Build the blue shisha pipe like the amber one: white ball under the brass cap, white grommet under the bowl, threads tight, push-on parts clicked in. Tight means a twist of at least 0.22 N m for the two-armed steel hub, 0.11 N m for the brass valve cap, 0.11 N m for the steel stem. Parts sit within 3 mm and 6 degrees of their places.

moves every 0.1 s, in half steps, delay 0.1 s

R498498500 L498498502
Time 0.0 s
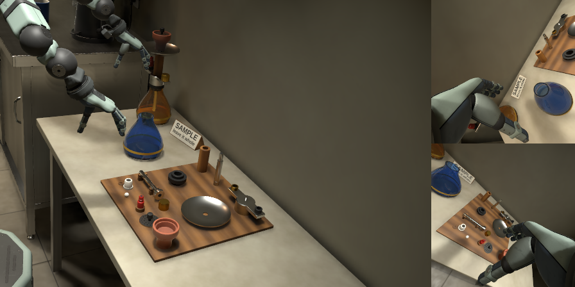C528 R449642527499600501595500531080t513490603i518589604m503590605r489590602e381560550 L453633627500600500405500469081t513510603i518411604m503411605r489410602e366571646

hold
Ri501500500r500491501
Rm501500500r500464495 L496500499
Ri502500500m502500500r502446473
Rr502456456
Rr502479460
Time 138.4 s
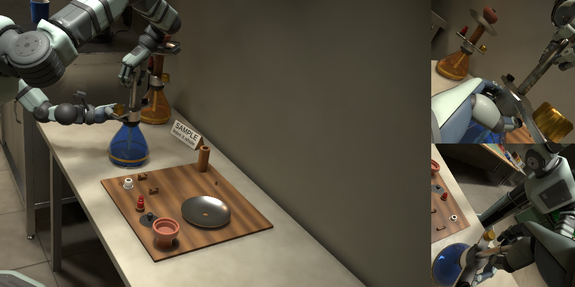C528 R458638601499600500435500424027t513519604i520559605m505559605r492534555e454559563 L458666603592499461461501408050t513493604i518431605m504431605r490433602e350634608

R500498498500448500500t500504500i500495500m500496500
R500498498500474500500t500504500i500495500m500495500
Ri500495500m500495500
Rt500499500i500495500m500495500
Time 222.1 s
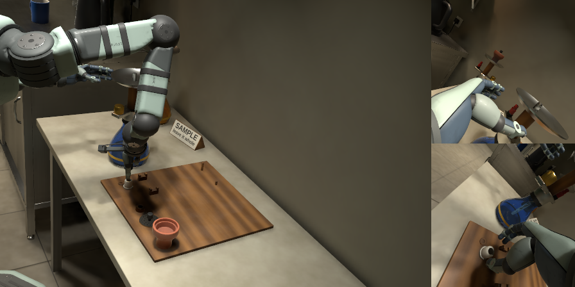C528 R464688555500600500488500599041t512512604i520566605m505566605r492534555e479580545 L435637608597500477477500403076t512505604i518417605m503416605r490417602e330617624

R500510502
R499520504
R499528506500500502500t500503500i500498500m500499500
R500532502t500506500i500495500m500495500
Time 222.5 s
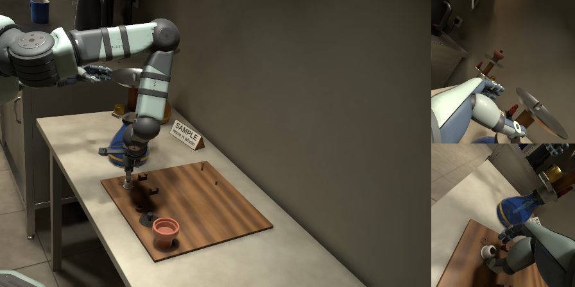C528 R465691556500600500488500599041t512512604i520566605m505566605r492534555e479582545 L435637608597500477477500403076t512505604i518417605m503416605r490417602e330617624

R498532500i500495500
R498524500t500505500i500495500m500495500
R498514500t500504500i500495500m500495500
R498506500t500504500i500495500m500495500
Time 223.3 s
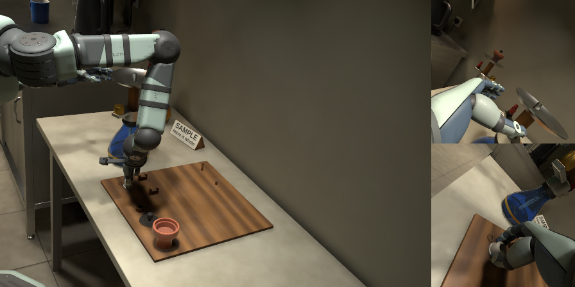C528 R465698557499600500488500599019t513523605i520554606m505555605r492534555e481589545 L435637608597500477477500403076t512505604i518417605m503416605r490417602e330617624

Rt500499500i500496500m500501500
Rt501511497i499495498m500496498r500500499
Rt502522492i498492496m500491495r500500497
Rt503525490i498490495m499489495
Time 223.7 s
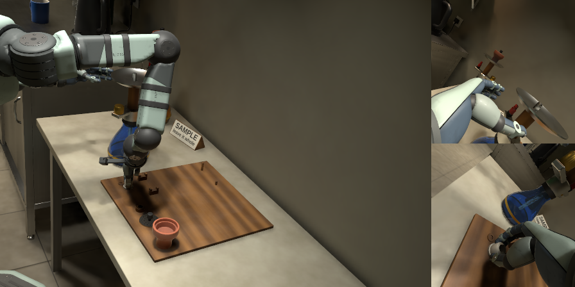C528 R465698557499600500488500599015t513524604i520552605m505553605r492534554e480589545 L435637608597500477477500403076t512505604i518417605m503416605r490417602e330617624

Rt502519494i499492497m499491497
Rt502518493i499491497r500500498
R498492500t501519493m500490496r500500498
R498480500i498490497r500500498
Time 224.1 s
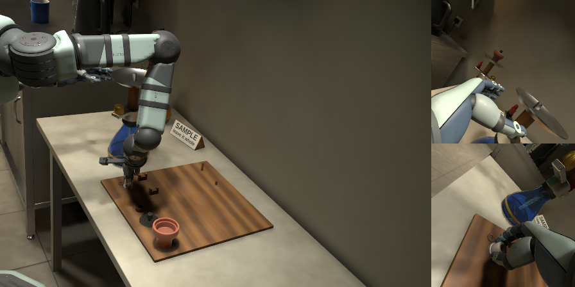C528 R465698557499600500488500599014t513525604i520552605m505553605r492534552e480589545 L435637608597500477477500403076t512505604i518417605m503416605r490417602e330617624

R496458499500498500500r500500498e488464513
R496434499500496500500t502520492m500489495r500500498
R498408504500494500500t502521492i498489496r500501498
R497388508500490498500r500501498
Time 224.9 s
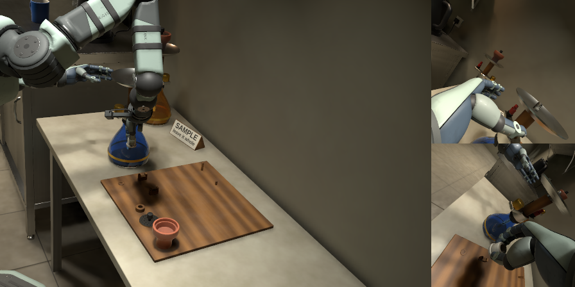C528 R464661560500600500477500597014t513525604i520551605m505553605r492535547e465556549 L435637608597500477477500403076t512505604i518417605m503416605r490417602e330617624

R493378539500486500500e391418502
R492382547500486500500e394434495
R489388557502486500500e405452490
R487396569502486500500e422466492
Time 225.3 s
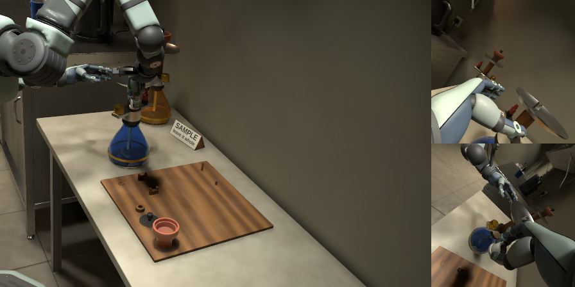C528 R463632571500600500465500594014t513525604i520551605m504553605r492536547e437534547 L435637608597500477477500403076t512505604i518417605m503416605r490417602e330617624

R488412583500486500500
R488428595500488500500
R486460597500490500500
R487488589502492500500
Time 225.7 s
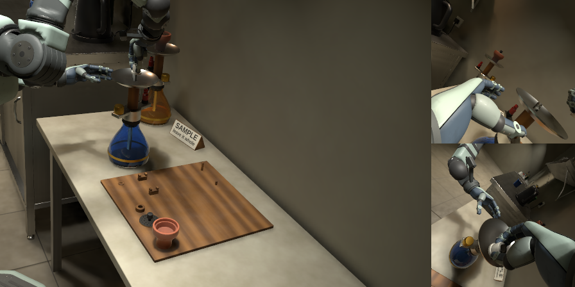C528 R460617588500600500457500590014t513525604i520551605m504553605r492536547e428532547 L435637608597500477477500403076t512505604i518417605m503416605r490417602e330617624

R490514567
R493526543
R496524520
R498514504
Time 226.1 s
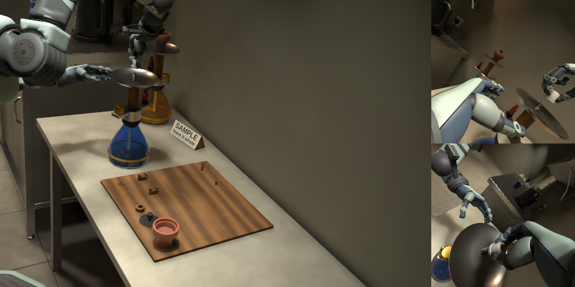C528 R458621601500600500455500589014t513525604i520551605m504553605r492536547e428535553 L435637608597500477477500403076t512505604i518417605m503416605r490417602e330617624

R496506498
hold
hold
hold
R498502500
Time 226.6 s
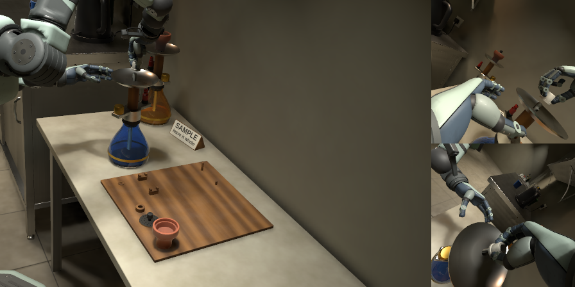C528 R458622602500600501455500589014t513525604i520551605m504553605r492536547e429536555 L435637608597500477477500403076t512505604i518417605m503416605r490417602e330617624

R496506499
R496508499
R498508500
R498508498
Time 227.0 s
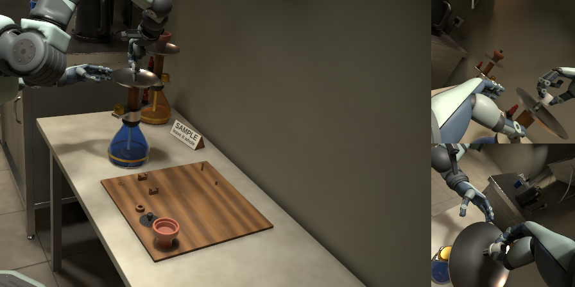C528 R458624602500600501455499589014t513525604i520551605m504553605r492536547e429537555 L435637608597500477477500403076t512505604i518417605m503416605r490417602e330617624

R498508498
R498510498
R498510498
hold
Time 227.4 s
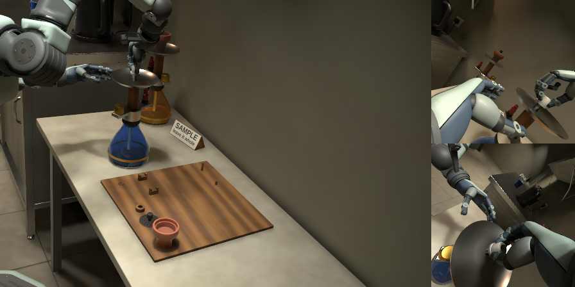C528 R458626602500600501455499589014t513525604i520551605m504553605r492536547e429538556 L435637608597500477477500403076t512505604i518417605m503416605r490417602e330617624

hold
hold
R498506498t501525489
R498512498
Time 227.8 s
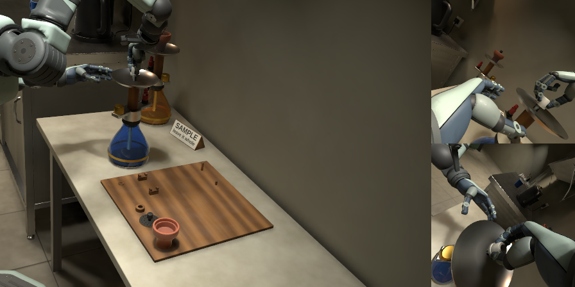C528 R458627602500600501455499589014t513525604i520551605m504553605r492536547e430538557 L435637608597500477477500403076t512505604i518417605m503416605r490417602e330617624

R500522498
R500526498
R500528498
R501528496
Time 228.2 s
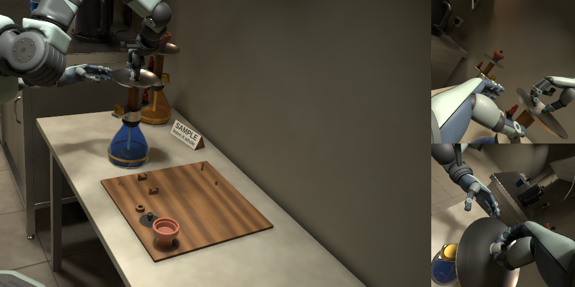C528 R458631602500600501455499589014t512526604i520551605m504553605r492536547e431540558 L434637608597500477477500403076t512505604i518417605m503416605r490417602e330617624

R503532494
R502534496t503525490m501488496
R504534497
hold
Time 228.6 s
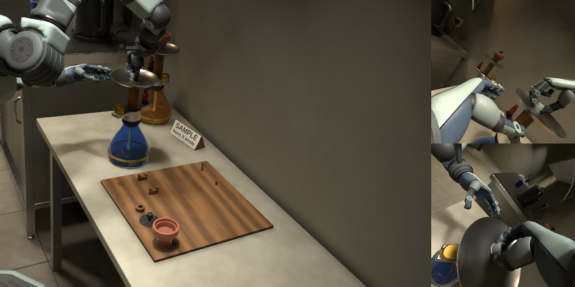C528 R457632602501600503455498589014t512525604i520550604m505552603r492536547e432541559 L434637608597500477477500403076t512505604i518417605m503416605r490417602e330617624

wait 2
R503526494
R502518496
R502508498e495506509
R500498498
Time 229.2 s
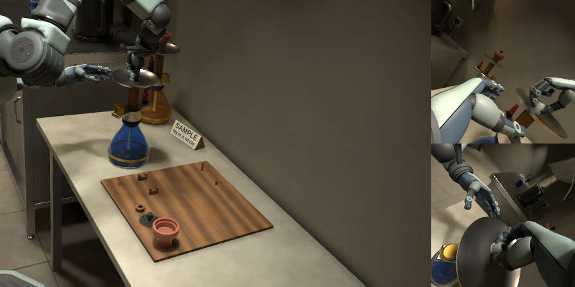C528 R457632602500600502455498589014t513525604i520551604m505552604r492536547e432541559 L434637608597500477477500403076t512505604i518417605m503416605r490417602e330617624

R500494498
R500492498
hold
R498494498
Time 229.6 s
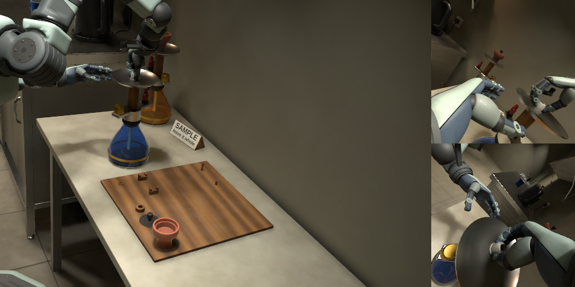C528 R458631602500600501455499589014t513525604i520551605m506553605r492536547e431540559 L435637608597500477477500403076t512505604i518417605m503416605r490417602e330617624

hold
R498494498m499487494
Rt501520493i498491497m499490496
R498494498500502500500t500507498i499497499m500497499
Rt500499500i500501500m500501500
hold
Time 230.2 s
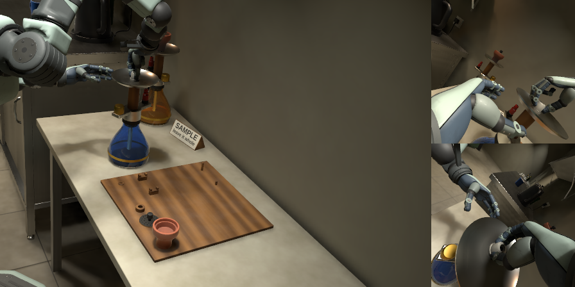C528 R458631602500600501456499590016t513524604i520552605m506554605r492536547e430540559 L435637608597500477477500403076t512505604i518417605m503416605r490417602e330617624

R498494498500498500500m500501500
R498490498t500500499i500500499
R499482496t500498500i500502500m500503500
R502468486500502500500t500493500i500508500m500506500r500499502
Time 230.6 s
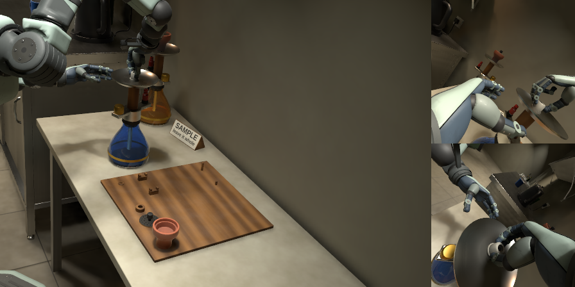C528 R458629602500600501455499589019t513523604i520554605m506555605r492536547e430540558 L435637608597500477477500403076t512505604i518417605m503416605r490417602e330617624

R508460471500504500500t499490501i500512500m500509500r500498505
R518466440500512500500t499491501i499513500m500509500r500498506
R529480411500522500500t499500500i499501500m499500500
R538502392500532500500t500499500i499500500m499501500r500500504
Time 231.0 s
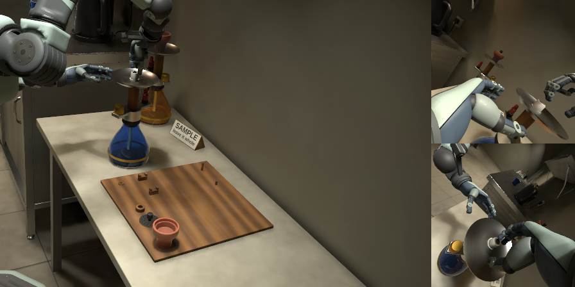C528 R461622593500600501461499592039t513514605i520567605m506565606r492534552e429535553 L435637608597500477477500403076t512505604i518417605m503416605r490417602e330617624

R543520382500538500500t500497500i500501500m500503500
R543530380498538502500t500492500i500507500m500509500
R543536380498540502500t500490500i500510500m500511500r500500501e551502464
R543542380498540500500t500489500i500511500m500511500e561508461
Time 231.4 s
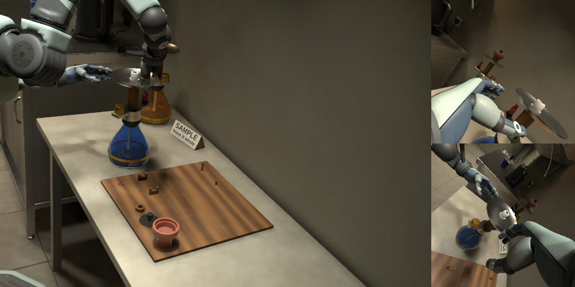C528 R471627568500600501488499599046t512510605i520569605m505569606r492534555e434531543 L435637608597500477477500403076t512505604i518417605m503416605r490417602e330617624

R541546382498540500500t500488500i500511500m500511500e569512452
R539550382500540500500t500488500i500511500m500511500e575520445
R537554384500540500500t500489498i500510499m500511499e584538458
R537556386498540500500i500507499e586546456
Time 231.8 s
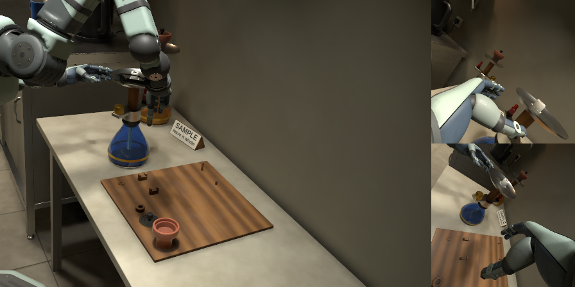C528 R481637543500600501519499598075t512495605i520584605m505583606r492534555e450534532 L435637608597500477477500403076t512505604i518417605m503416605r490417602e330617624

R536560388498540500500t500496499e581550436
R534566393498540500500m500501500
R529572397498540500500
R526580405500538498500e569582432
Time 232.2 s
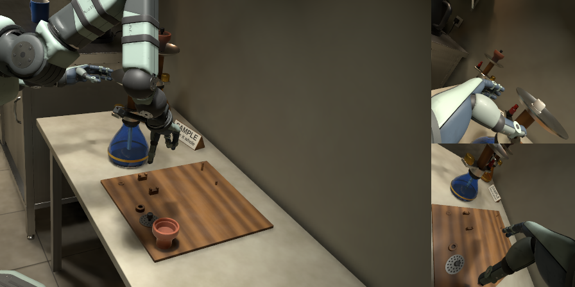C528 R490651519499600500548500588080t512490603i520589604m505589605r492534555e467545518 L435637608597501477477500403076t512505604i518417605m503416605r490417602e330617624

R525590412500534498500e564596438
R521594426498526500500
R515590445500518500500
R508568469
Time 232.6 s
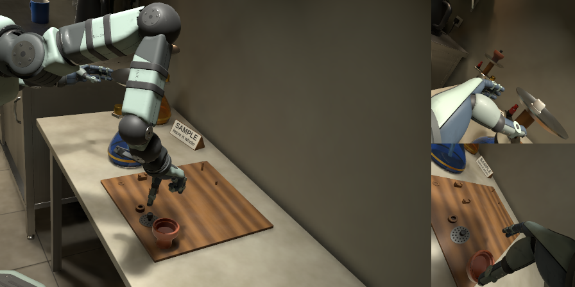C528 R496671501500600501566500575080t512490603i520589604m505588605r492534555e480564503 L435637608597501477477500403076t512505604i518417605m503416605r490417602e330617624

R502542484
R499518494498502500500
hold
hold
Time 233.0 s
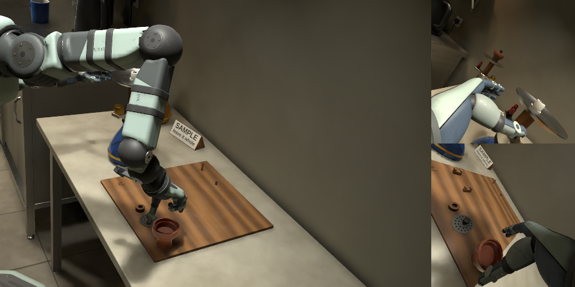C528 R497679498500600500569500573080t512490603i520589604m505588605r492534555e483573497 L435637608597500477477500403076t512505604i518417605m503416605r490417602e330617624

hold
R500502498
R502508496500498498500
R504518497
